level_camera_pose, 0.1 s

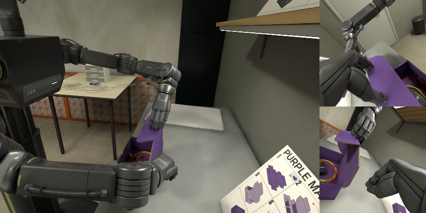R 13 392 406, 5 91 42, 58 -37 72, 0, tips 11 36 103, 19 41 105, 3 44 105, -11 42 103, -23 43 92. L -11 332 600, -17 98 -4, 14 7 99, 62, tips 14 -2 105, 17 -77 105, 3 -77 105, -11 -77 102, -23 -78 91. Base. Camera 1392, 1 40 92, 100 -3 0
R503598351505591542558463572000t500500500i500500500m500500500r500500500l500500500 L497583400483598496514507599062t500500500i500500500m500500500r500500500l500500500 B500500500

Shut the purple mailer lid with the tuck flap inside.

R502599358504591542561465571000t501504499l500501500 L497584400482598496514506599060t499499501m499500501
